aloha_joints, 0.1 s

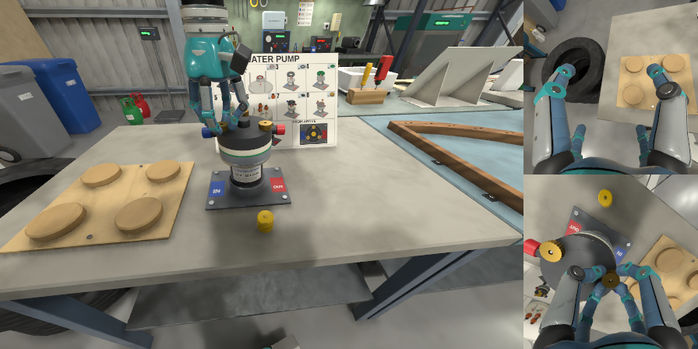R joints 80 33 -74 88 -95 87 -167, 469 -83 187, 0 0 -100, 53 85 0, 23, tips 0 -18 123, 19 0 123, 0 19 123, -19 0 123. L joints 79 87 -82 140 -136 69 25, 451 312 284, 71 5 -71, 37 -88 30, 122, tips 0 68 123, 68 0 123, 0 -67 124, -68 0 123. Torso joints 533. Base. Head -23 39. Camera 155 -33 317, 72 -30 -63, -38 -92 0
[1.384, 1.512, -1.432, 2.451, -2.366, 1.197, 0.439, 0.97, 0.000, 0.068, 0.123, 0.068, 0.000, 0.123, 0.000, -0.067, 0.124, -0.068, 0.000, 0.123, 1.399, 0.572, -1.283, 1.543, -1.653, 1.520, -2.923, 0.19, 0.000, -0.018, 0.123, 0.019, 0.000, 0.123, 0.000, 0.019, 0.123, -0.019, 0.000, 0.123, 0.533, 0.000, 0.000, 0.000, -0.395, 0.683]

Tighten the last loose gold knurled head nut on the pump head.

[1.384, 1.511, -1.432, 2.450, -2.366, 1.197, 0.439, 0.97, 0.000, 0.068, 0.124, 0.068, 0.000, 0.123, 0.000, -0.067, 0.124, -0.067, 0.000, 0.124, 1.399, 0.571, -1.283, 1.542, -1.653, 1.520, -2.920, 0.06, 0.000, -0.015, 0.123, 0.015, 0.000, 0.122, 0.000, 0.016, 0.123, -0.014, 0.000, 0.122, 0.533, 0.000, 0.000, 0.000, -0.395, 0.683]
